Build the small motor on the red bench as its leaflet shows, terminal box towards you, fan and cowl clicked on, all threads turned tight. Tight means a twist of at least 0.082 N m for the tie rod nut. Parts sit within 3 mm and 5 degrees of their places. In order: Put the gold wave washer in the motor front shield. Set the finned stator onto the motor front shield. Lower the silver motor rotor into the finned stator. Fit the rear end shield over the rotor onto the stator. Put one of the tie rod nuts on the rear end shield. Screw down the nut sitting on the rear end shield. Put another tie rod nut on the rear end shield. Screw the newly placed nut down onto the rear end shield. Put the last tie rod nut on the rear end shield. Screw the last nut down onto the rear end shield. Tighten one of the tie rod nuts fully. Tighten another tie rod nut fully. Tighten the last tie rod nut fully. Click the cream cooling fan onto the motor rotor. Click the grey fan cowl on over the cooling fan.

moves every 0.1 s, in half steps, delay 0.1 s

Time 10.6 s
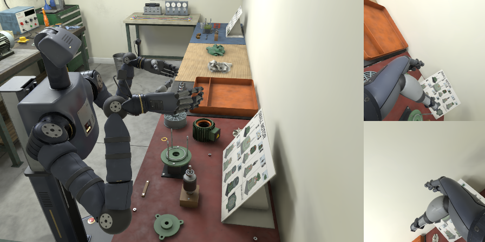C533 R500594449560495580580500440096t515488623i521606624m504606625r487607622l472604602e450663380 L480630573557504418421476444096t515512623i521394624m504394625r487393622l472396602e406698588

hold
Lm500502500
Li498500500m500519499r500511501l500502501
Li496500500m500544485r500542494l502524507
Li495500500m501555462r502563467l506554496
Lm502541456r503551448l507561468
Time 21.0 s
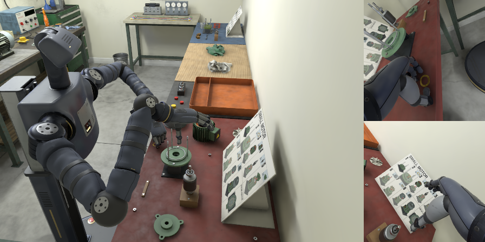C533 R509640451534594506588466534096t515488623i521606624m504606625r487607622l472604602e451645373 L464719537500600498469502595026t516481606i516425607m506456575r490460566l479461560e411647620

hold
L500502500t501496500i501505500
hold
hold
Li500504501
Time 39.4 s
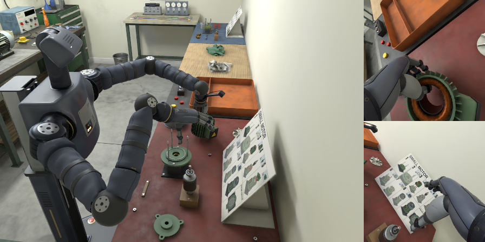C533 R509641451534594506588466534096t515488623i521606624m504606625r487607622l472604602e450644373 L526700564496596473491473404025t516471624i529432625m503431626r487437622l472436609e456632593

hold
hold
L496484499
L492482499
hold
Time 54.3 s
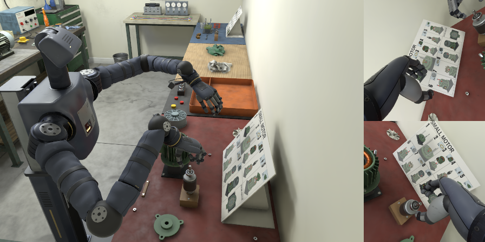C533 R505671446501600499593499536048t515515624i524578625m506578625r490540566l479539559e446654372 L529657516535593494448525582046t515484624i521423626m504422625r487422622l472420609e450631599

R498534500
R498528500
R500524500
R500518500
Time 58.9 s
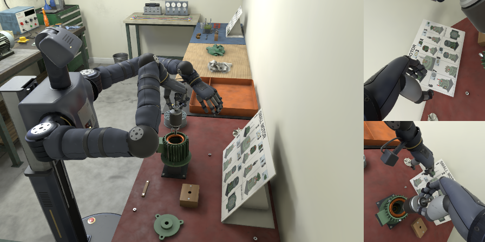C533 R492636494499600498593502537023t515527624i525565625m507566626r490542556l478542551e470618409 L530657516535593494448525582046t515484624i521423626m504422625r487422622l472420609e451631599

R494494509 L498500498
hold
hold
hold
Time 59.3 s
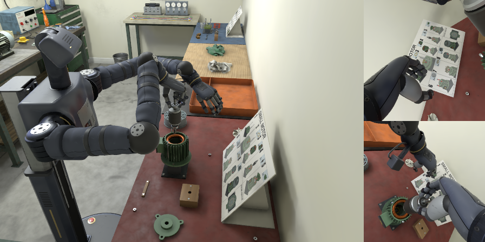C533 R491636496499600499593502537023t515527624i525565625m507566626r490542556l478542551e470617412 L530657516535593494448525582046t515484624i521423626m504422625r487422622l472420609e451631599

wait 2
R498492498
hold
R496492499
hold
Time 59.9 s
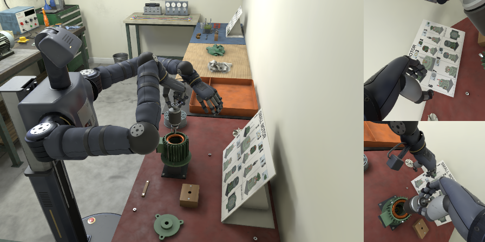C533 R491636496499600499593502537023t515527624i525565625m507566626r490542556l478542551e470617412 L530657516535593494448525582046t515484624i521423626m504422625r487422622l472420609e451631599

hold
R498516500
R498540498
R501564496
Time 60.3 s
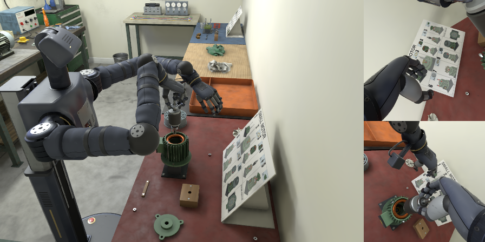C533 R491639496499600499593501537023t515527624i525565625m507566626r490542556l478542551e470617411 L529657516535593494448525582046t515484624i521423626m504422625r487422622l472420609e451631599

R500574498
R498574500
R496562499i496480492m499480490r500501500
R496544499
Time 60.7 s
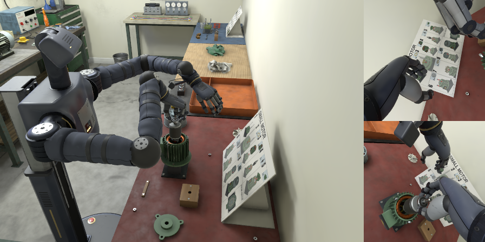C533 R491655496499600499593502537023t515527624i525565625m507566626r490542556l478542551e471627409 L530657516535593494448525582046t515484624i521423626m504422625r487422622l472420609e451631599

R496528499
R498510500
hold
R498494500
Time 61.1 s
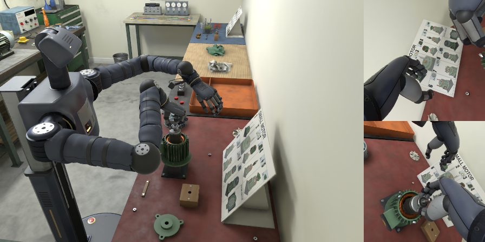C533 R491661495499600499593501537023t515527624i525565625m507566626r490543556l478542551e471632408 L530657516535593494448525582046t515484624i521423626m504422625r487422622l472420609e451631599

hold
hold
R499492504
R499492506
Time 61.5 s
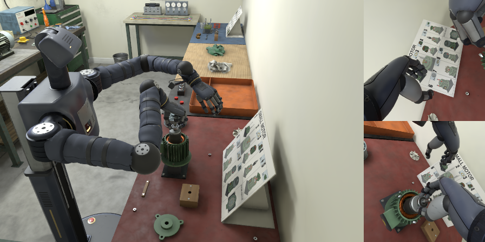C533 R491661496499600499593501537023t515527624i525565625m507566626r490543556l478542551e471632408 L530657516535593494448525582046t515484624i521423626m504422625r487422622l472420609e451631599

hold
R498494502
hold
hold
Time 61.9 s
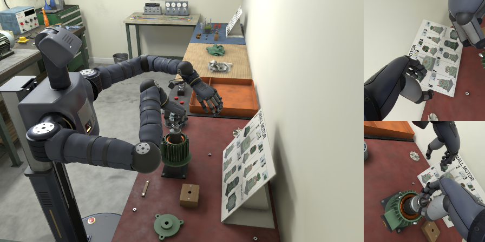C533 R491661496499600499593502537023t515527624i525565625m507566626r490543556l478542551e471632409 L530657516535593494448525582046t515484624i521423626m504422625r487422622l472420609e451631599

R498496500
R498500500t505538483
R498504500
R498504500
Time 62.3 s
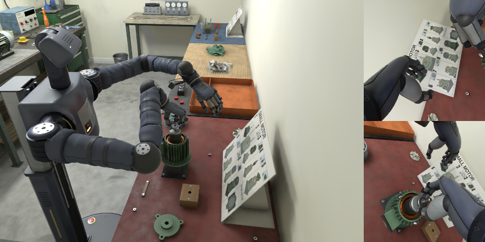C533 R491662496499600499593501537023t516527624i525565625m507566626r490543556l478542551e471633409 L530657516535593494448525582046t515484624i521423626m504422625r487422622l472420609e451631599

R498504500
R498504500
R498506502
R498504502
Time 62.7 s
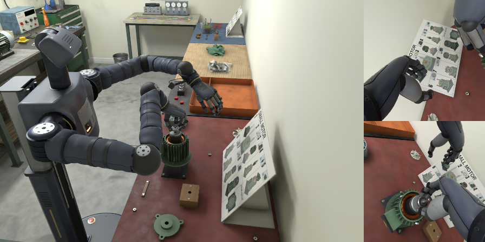C533 R491665496499600499593502537023t516527624i525565625m507566626r490543556l478542551e471634408 L530657516535593494448525582046t515484624i521423626m504422625r487422622l472420609e451631599

R498504500e500500500
R498506500e500498500 Le500498502
R498506500e499500496
R498504500
